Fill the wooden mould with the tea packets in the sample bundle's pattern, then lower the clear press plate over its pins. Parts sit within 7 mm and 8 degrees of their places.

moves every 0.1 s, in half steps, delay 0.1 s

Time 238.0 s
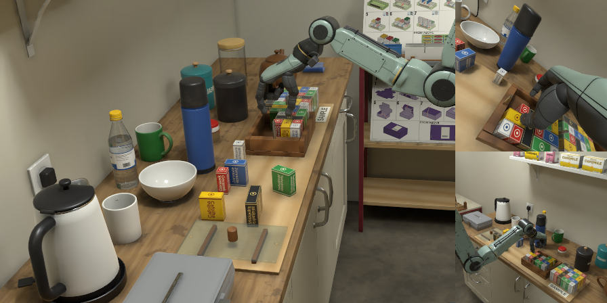C525 R521658661493600500404494529034t519520649i520593650m508553588r487548580e626634620

R451490420492500500500
R450498419492500500500
R450498419490500502500
R450500419492500503500
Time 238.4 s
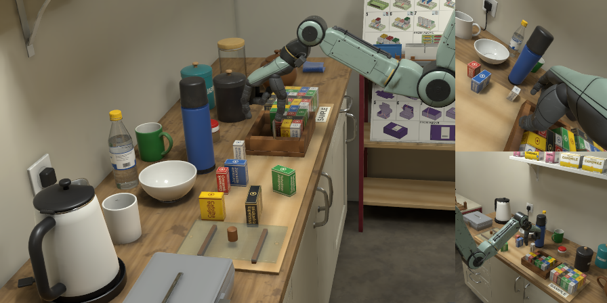C525 R511655644493600494405495529041t519514649i519598650m508552590r486548580e620633618

R450500419492500503500
R451500417490500502500
R452506419490498502500
R456522427492498503500
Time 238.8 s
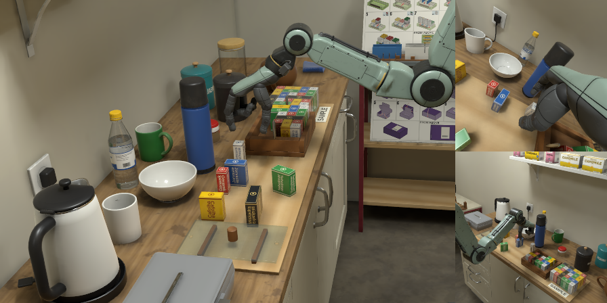C525 R499655625492599488405496530042t519514649i519598650m508552590r486548580e614631614

R463536442492500503500
R479538464493500502500
R492534485496500502500
R500520500
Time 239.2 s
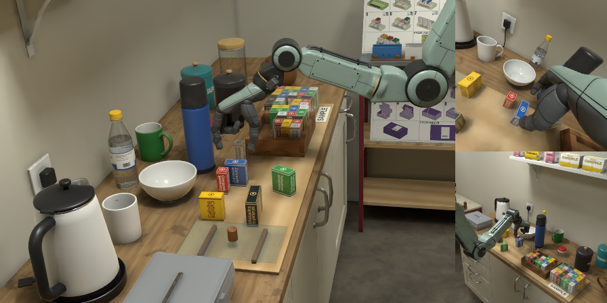C525 R491661612491598482404497529042t519514649i519598650m508552590r486548580e610629611

hold
R501500501
hold
R500502500
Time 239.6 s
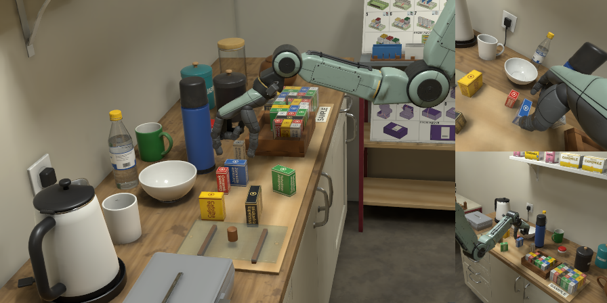C525 R491664612491598482404496529042t519514649i519598650m508552590r486548580e610629611

R499512501499500501500
R499524501
R500528500
R500526500t500503500i500499500
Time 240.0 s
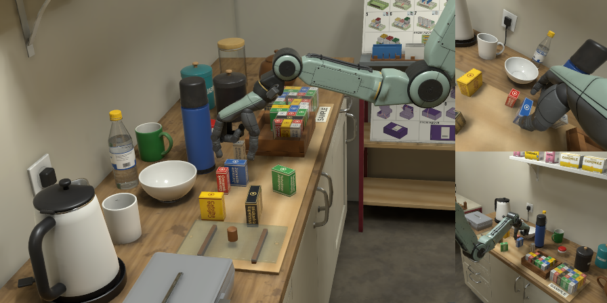C525 R491667612490598481405496529042t519514649i519598650m508552590r486548580e611630611

R500518500t500507500i500496500
R500510500t500506500
Rt500505500i500495500
Rt500504500i500495500
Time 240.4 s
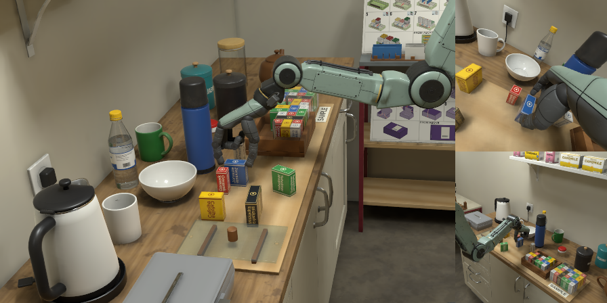C525 R491671612490598481405496529035t519520649i519595650m508552590r486548580e612630611

Rt500504500i500494500
Rt501502499i501497499m500500499
Rt501506499i501494499m500500497r500500497
Rt501507499i501493499m500499496r500500496
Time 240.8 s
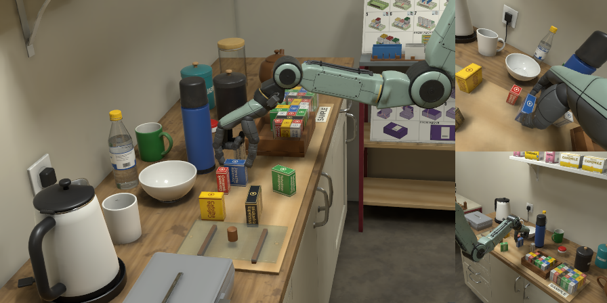C525 R491671612490598481405496529032t519521649i520592650m508552589r486548580e612630611

R500498500t500508499i500492499m500500496
R500484500t500508499m500500496r500500497
R500462500m500500496r500500497
R500434500m500500496r500500497
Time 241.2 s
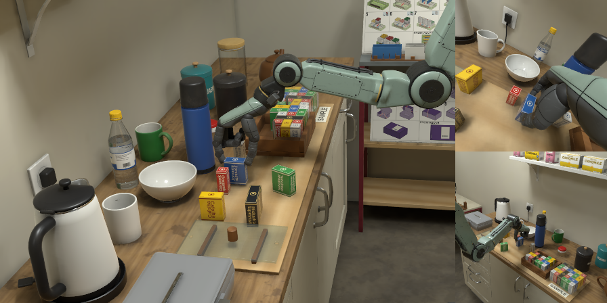C525 R491669612490598481405496529031t519522649i519591650m508552584r486548575e612630611

R501418501500502500500m500500496r500501497
R505422510500512500500m500500496r500501497
R509436519500524497500
R516456533500532497500m500501497r500501497
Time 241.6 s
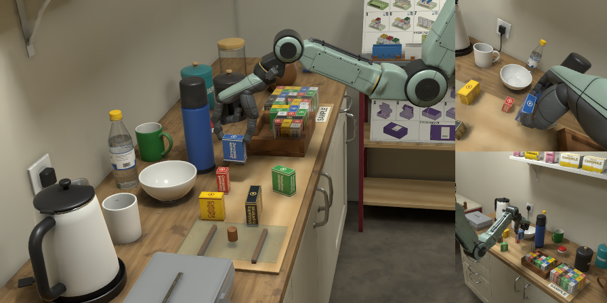C525 R492652613488598482407495536031t519522649i519591650m508552579r486549571e609629611

R521476546500536500500
R524488551500536500500
R524494554501536499500m500501499r500502499
R524498554501536499500
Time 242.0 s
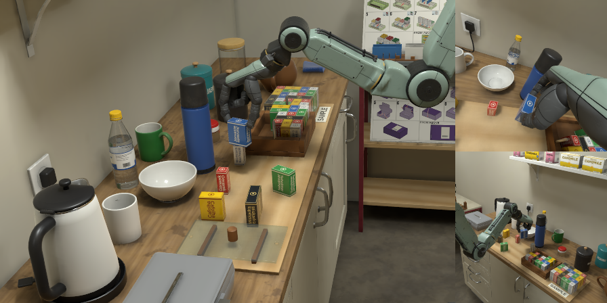C525 R496647623484597485420496559031t519522649i519591650m508553576r486550568e610629611

R525500553501536499500
R525500553501536499500
R525500553501536499500
R524502554501538499500
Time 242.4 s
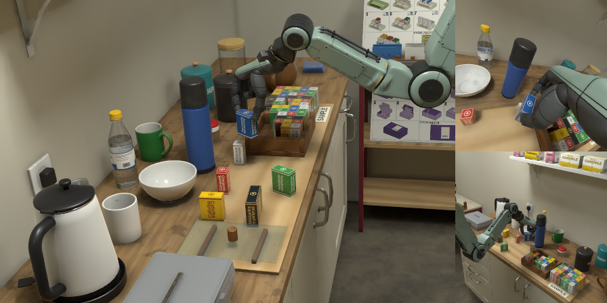C525 R501647636481598490439496579032t519522649i519591650m508554576r486552568e612630612

R524502554501538499500
R522500553501536499500
R522500553500536500500
R524500551500536500500
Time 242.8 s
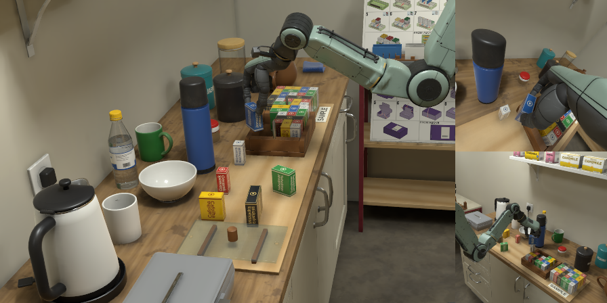C525 R506647646479598495460496592032t519522649i519591650m508554576r486552568e611630613

R525500553501536499500
R524500554501536499500
R522500553501536499500
R522500553501536499500
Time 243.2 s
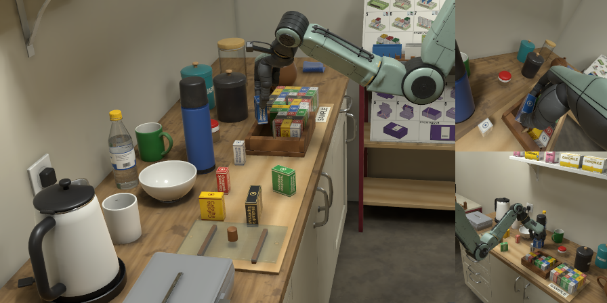C525 R512647660478598502491496600032t519522649i519591650m508554576r486552568e609629615

R522500553501536499500
R522502550501534499500
R521502546500532500500
R516504533500526500500
